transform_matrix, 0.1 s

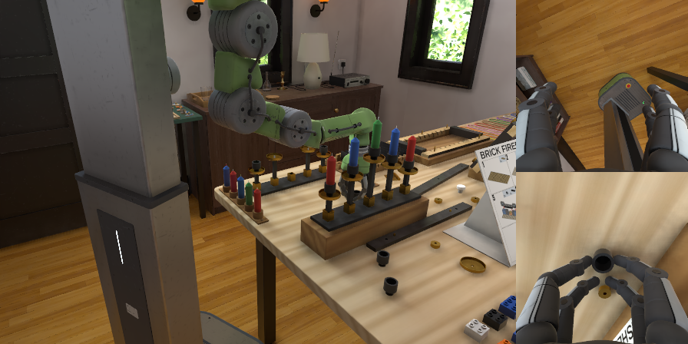R 498 -328 28, 0 0 -100, -2 -100 0, 29, tips 18 -21 146, 18 24 146, -18 12 147, -18 -12 147. L 129 464 128, 0 0 -100, 70 -71 0, 126, tips 18 74 147, 18 -74 147, -18 -74 147, -18 74 147. Base. Camera -593 -709 599, 75 53 -40, 57 -82 -2
right matrix: 1.000 -0.017 0.000 0.498 -0.017 -1.000 -0.002 -0.328 0.000 0.002 -1.000 0.028; gripper: 0.029; thumb: 0.018 -0.021 0.146; index: 0.018 0.024 0.146; middle: -0.018 0.012 0.147; ring: -0.018 -0.012 0.147
left matrix: 0.714 0.700 -0.002 0.129 0.700 -0.714 0.000 0.464 -0.002 -0.001 -1.000 0.128; gripper: 0.126; thumb: 0.018 0.074 0.147; index: 0.018 -0.074 0.147; middle: -0.018 -0.074 0.147; ring: -0.018 0.074 0.147
base: 0.000 0.000 0.000

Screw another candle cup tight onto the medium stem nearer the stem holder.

right gripper: 0.028; thumb: 0.018 -0.020 0.146; middle: -0.018 0.007 0.147; ring: -0.018 -0.007 0.147
left matrix: 0.714 0.700 -0.002 0.129 0.700 -0.714 -0.001 0.464 -0.002 0.000 -1.000 0.128
